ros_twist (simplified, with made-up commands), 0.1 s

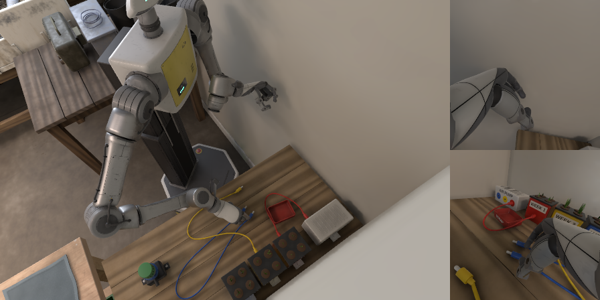R 440 -338 875, 22 29 -93, 94 -31 12, 12, tips 16 31 122, 18 71 124, 7 47 80, -11 43 71. L 464 56 1145, 77 -28 -57, -34 -94 0, 13, tips 16 -30 122, 18 -71 123, 7 -47 80, -11 -43 71. Base. Camera 580 -657 2023, -23 45 -86, 94 32 -9

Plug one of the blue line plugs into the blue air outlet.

right_twist: {linear: {x: 0.011, y: 0.034, z: -0.041}, angular: {x: 0.00, y: 0.00, z: 0.00}}
right_gripper: {position: 0.005}
right_thumb: {thumb_x: -0.008, thumb_y: -0.060, thumb_z: 0.020}
right_index: {index_x: -0.020, index_y: 0.060, index_z: 0.029}
right_middle: {middle_x: 0.000, middle_y: 0.000, middle_z: 0.030}
right_ring: {ring_x: 0.000, ring_y: 0.000, ring_z: 0.030}
left_twist: {linear: {x: 0.000, y: 0.000, z: 0.000}, angular: {x: 0.00, y: 0.00, z: 0.00}}
left_gripper: {position: 0.013}
left_thumb: {thumb_x: 0.000, thumb_y: 0.000, thumb_z: 0.000}
left_index: {index_x: 0.000, index_y: 0.000, index_z: 0.000}
left_middle: {middle_x: 0.000, middle_y: 0.000, middle_z: 0.000}
left_ring: {ring_x: 0.000, ring_y: 0.000, ring_z: 0.000}
cmd_vel: {linear: {x: 0.000, y: 0.000}, angular: {z: 0.00}}
